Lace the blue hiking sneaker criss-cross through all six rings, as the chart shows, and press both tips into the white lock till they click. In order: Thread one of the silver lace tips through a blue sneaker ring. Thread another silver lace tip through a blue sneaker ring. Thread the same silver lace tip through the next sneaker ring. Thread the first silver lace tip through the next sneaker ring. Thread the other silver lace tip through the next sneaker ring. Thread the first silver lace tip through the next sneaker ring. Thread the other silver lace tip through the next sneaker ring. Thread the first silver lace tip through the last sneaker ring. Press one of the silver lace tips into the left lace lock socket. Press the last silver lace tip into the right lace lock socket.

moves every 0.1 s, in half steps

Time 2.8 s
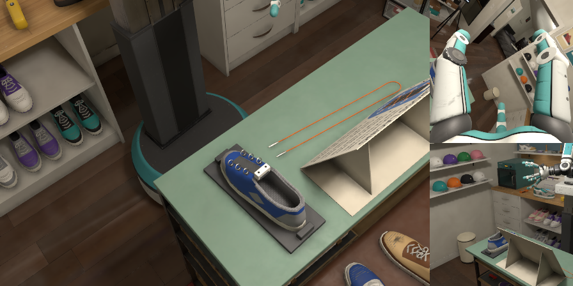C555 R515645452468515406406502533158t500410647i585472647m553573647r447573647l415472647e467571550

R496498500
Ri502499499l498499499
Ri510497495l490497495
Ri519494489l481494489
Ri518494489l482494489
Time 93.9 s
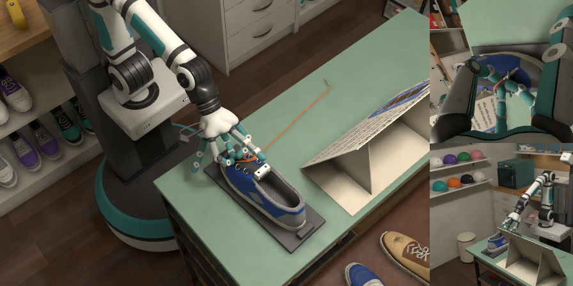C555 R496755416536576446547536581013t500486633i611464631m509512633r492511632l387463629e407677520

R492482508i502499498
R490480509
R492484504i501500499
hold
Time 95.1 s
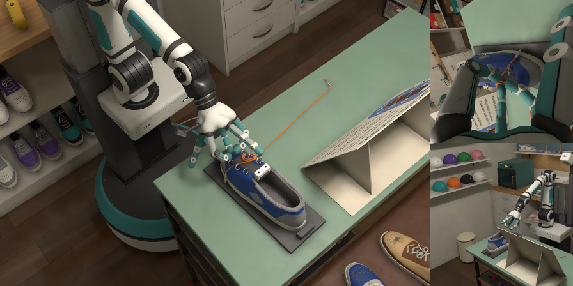C555 R495752417536576446547536581013t500486633i612464630m509512633r492511632l387463629e405678522

hold
hold
Ri502499498
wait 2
R500494498i500500499
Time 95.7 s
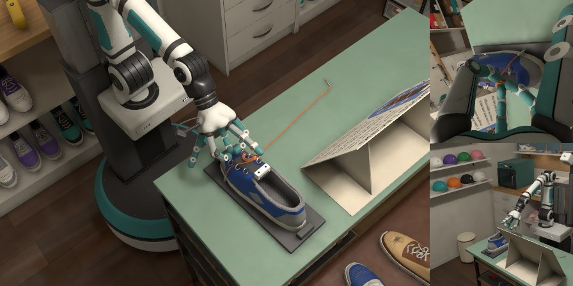C555 R495752417536576446547536581013t500486633i613463629m509512633r492511632l387463629e405678522

R500482498e500484500
R498468500e500466500
R498456500e500458502
R498450500i502499498e498460502
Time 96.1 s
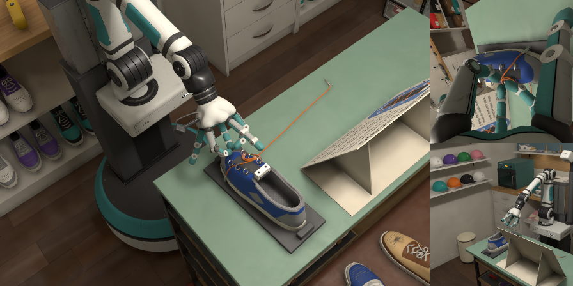C555 R495745417536576446547536581013t500486633i609465633m509512633r492511632l387463629e405672522

R498452500i502499498e498460502
R498456500e500460500
R498460498i504499496e500460500
R498458498e500460500
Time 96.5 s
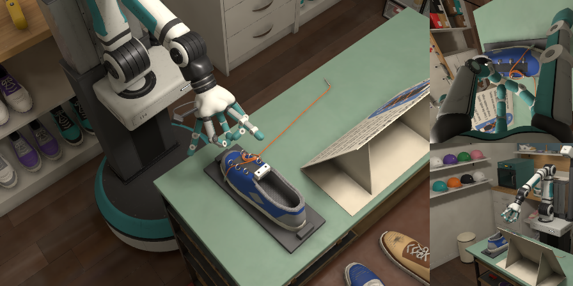C555 R495735417536576446547536581013t500486633i608465633m509512633r492511632l387463629e404663522

R498458500e500460500
R498460500e500460500
R498462500e500460500
R498466498e502460498
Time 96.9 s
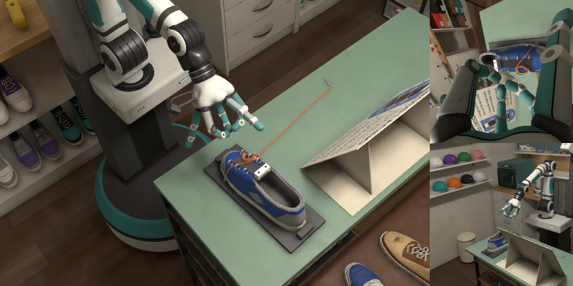C555 R495726417536576446547536581013t500486633i609465633m509512633r492511632l387463629e404654522

R498476498e504462498
R498488500
hold
hold
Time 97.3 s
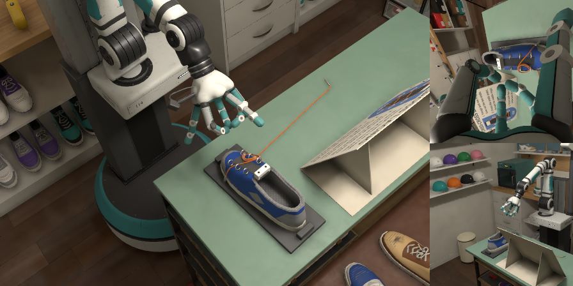C555 R495723417536576446547536581013t500486633i609465633m509512633r492511632l387463629e405649522

hold
hold
R498502496508508494500
R498506494519518485500
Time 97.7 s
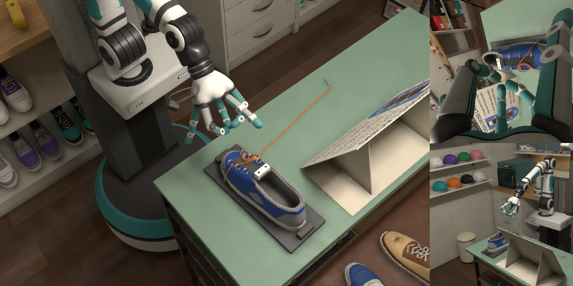C555 R495724417536577447552530580013t500486633i609465633m509512633r492511632l387463629e405649522

R498512492533530476500
R497516490544542468500
R497520490552550465500
R497520488554554469500
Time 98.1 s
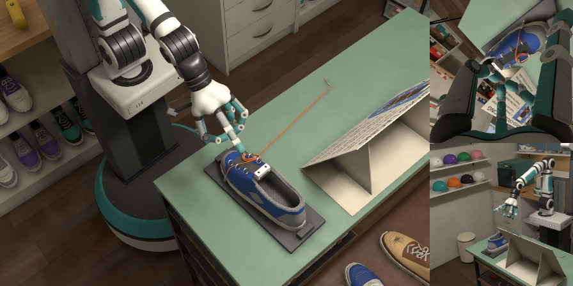C555 R495728415540584463579489561013t500486633i609465633m509512633r492511632l387463629e410648517

R497520488557558471500
R497522488561560475500
R497522488561560479500
R499522488557558483500
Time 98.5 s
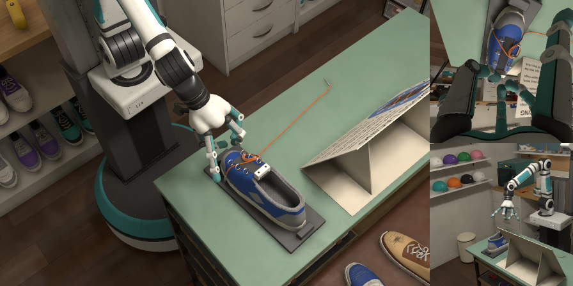C555 R495733413543589483590457507013t500486633i609465633m509512633r492511632l387463629e417648508

R499520490556556489500
R497518490552552493500
R498514492540540496500
R496508494526526497500
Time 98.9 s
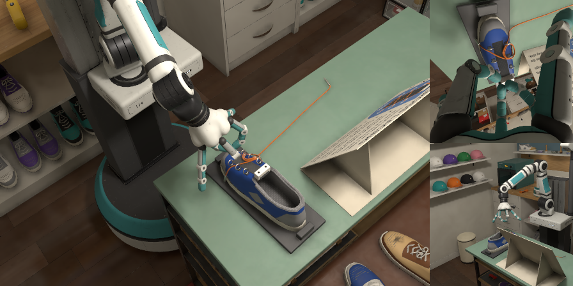C555 R495737412544590499582459461013t500486633i609465633m509512633r492511632l387463629e421649498

R496502498512512497500
hold
R498498502500500500500
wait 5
R498498502
hold
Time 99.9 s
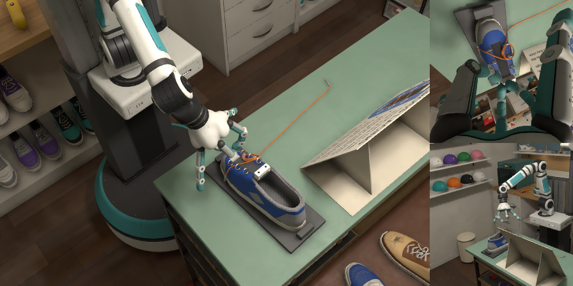C555 R495738412545589500581460457013t500486633i609465633m509512633r492511632l387463629e422650497

hold
hold
R492498500508512500500
R488498501518528501500
R482498501528546501500
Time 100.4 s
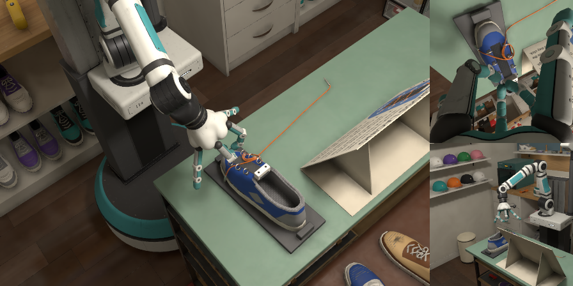C555 R494737412545589502576463446013t500486633i609465633m509512633r492511632l387463629e422650497

R476498501538560500500
R472496501546572502500
R470498500548576505500
R472498501548574505500
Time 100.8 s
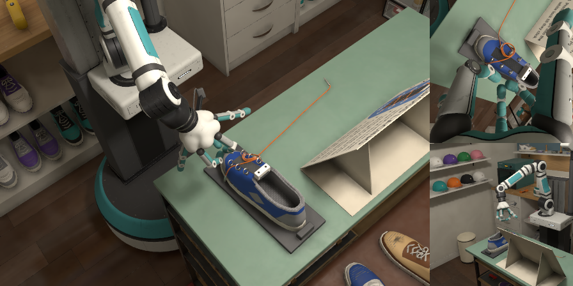C555 R489737412546589507537489408013t500486633i609465633m509512633r492512632l387463629e421650496

R472498501548574505500
R470498502548576507500
R470498502551576511500
R474502501553576511500
